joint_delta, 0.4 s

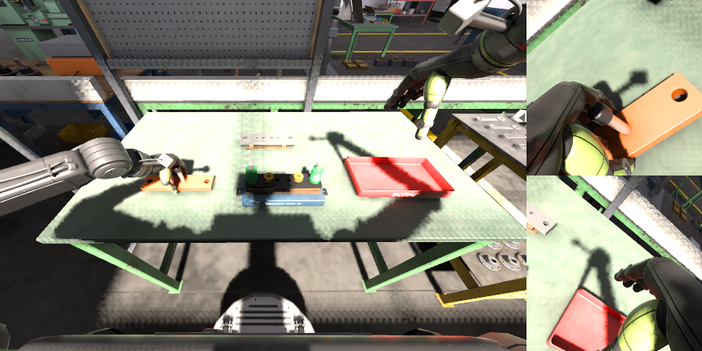R joints 117 67 -79 112 87 -93 45, 439 -297 255, -1 0 -100, 100 0 -1, 96, tips 15 -12 123, 21 106 124, 4 106 125, -13 107 122, -28 104 102. L joints 86 73 -91 123 59 -61 57, 457 269 22, 0 -7 -100, -100 6 0, 48, tips 15 -18 124, 21 -81 125, 4 -80 125, -12 -79 121, -27 -77 109. Torso joints 331. Base. Head 0 48. Camera 101 0 448, 67 0 -74, 0 -100 0

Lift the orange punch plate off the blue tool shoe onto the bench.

L489499496499486507508485t502459485i500523496m500514496r500506499l500500500 B500500500 E500499
